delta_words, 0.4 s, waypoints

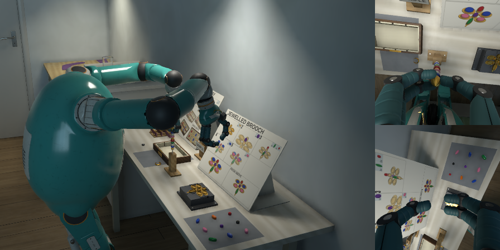R 123 577 1408, 33 94 6, -70 29 -65, 22, tips 0 -20 130, 12 19 131, -12 19 130. L -52 653 1705, -1 100 0, 44 0 -90, 4, tips 0 11 129, 12 -9 130, -12 -9 130. Base. Camera 846, 1 34 94, 100 -2 0

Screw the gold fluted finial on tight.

R right 0 open 1t500500500i500499500m500500500 L away 1 cw 44 close 4t500490494i500508496m500508496
